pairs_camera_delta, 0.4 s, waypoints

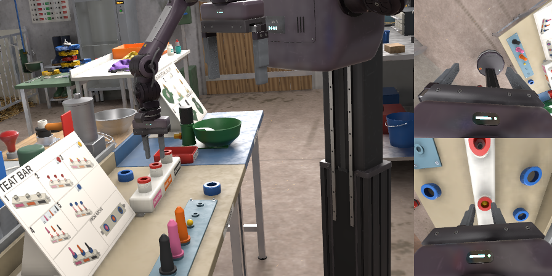R -166 53 1718, 9 96 28, -98 3 20, 36. L 50 -109 919, 9 96 28, -63 -16 76, 110. Base. Camera 639, -9 -96 -28

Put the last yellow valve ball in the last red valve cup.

R: position x=+56 y=+49 z=-146 rotation rx=+0.0 ry=-0.1 rz=+0.0 | L: position x=+0 y=+0 z=-1 rotation rx=+0.1 ry=+0.0 rz=+0.0 | base forward=+0 left=+0 turn_left=+0.0
